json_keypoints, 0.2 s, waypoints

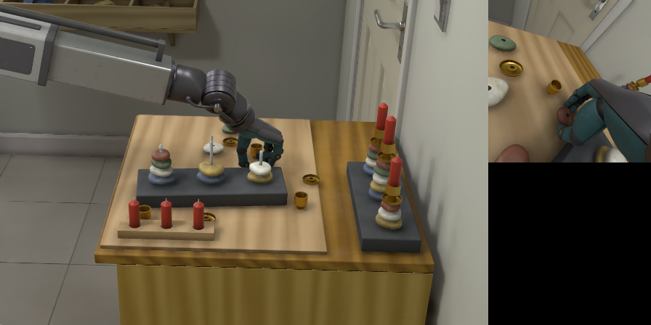R 804 36 824, 0 0 -100, 91 42 -1, 34, tips 15 20 122, 24 69 123, 7 69 123, -8 31 78, -18 32 70. Base. Camera 572 -1483 1667, 12 87 -48, 99 -12 3
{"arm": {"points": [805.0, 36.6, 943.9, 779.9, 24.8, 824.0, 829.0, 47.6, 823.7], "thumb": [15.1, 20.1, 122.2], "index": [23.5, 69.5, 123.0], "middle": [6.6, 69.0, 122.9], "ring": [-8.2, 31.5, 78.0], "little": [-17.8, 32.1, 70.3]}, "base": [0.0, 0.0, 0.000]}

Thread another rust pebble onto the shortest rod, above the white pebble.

{"arm": {"points": [805.0, 36.7, 942.6, 787.6, 28.6, 822.7, 821.2, 44.2, 822.5], "thumb": [15.1, 23.1, 122.2], "index": [23.5, 64.6, 123.0], "middle": [6.6, 65.2, 122.9], "ring": [-8.3, 31.4, 77.3], "little": [-18.0, 32.3, 71.2]}, "base": [-0.1, 0.1, 0.000]}
